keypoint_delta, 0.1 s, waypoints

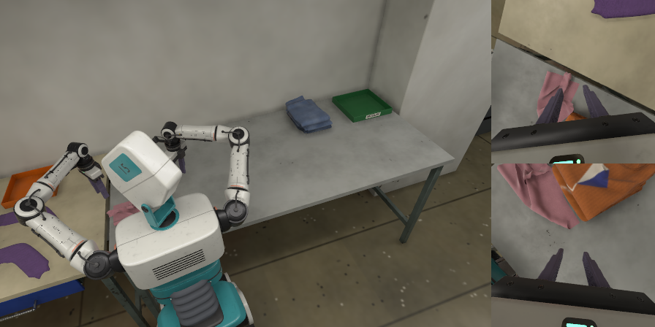R -394 1003 1051, -5 100 -2, 38 4 92, 49. L -745 1004 960, 0 100 0, -79 0 61, 50. Base. Camera 1936, -5 67 74, 100 8 0

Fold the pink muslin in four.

R497501500502502506501500497 L500500500500500500500500500 B500500500
